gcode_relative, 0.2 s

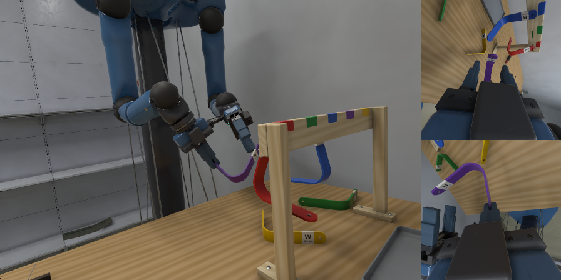R 439 -127 930, 19 47 -86, -28 -81 -51, 4. L 483 -30 976, 76 -37 -53, 26 -59 77, 48. Base. Camera 978 -547 1078, -78 61 -12, 62 78 -9

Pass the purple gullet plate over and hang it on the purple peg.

T1 G91 G1 X-0.3 Y3.3 Z0.5 A0.1 B0.1 C-0.3 S0.0
T2 G91 G1 X-0.2 Y0.3 Z-0.5 A-0.5 B-0.2 C0.0 S48.0
